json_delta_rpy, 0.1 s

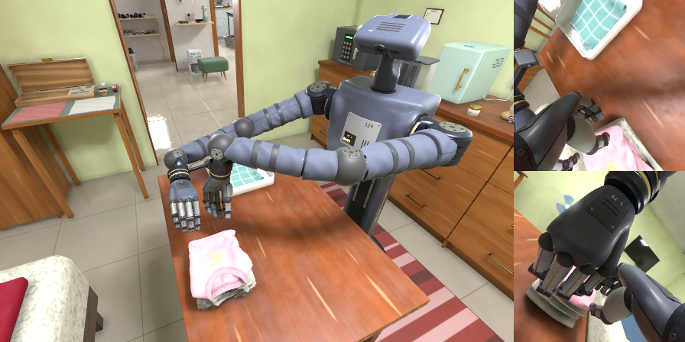R 706 -109 126, 25 51 -83, 15 82 55, 26, tips 15 27 124, 21 67 125, 4 68 125, -13 68 121, -28 70 109. L 610 -89 125, 25 50 -83, 16 83 54, 27, tips 15 -26 124, 21 -67 125, 4 -68 125, -12 -68 122, -28 -70 109. Base. Camera 858 382 679, -49 -63 -60, -79 62 0

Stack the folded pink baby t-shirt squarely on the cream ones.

{"right": {"position": {"x": -1.0, "y": -3.4, "z": 5.4}, "rotation": {"roll": -1.1, "pitch": -0.3, "yaw": 0.2}}, "left": {"position": {"x": -1.0, "y": -2.5, "z": 5.0}, "rotation": {"roll": -0.9, "pitch": 0.3, "yaw": 0.0}}}
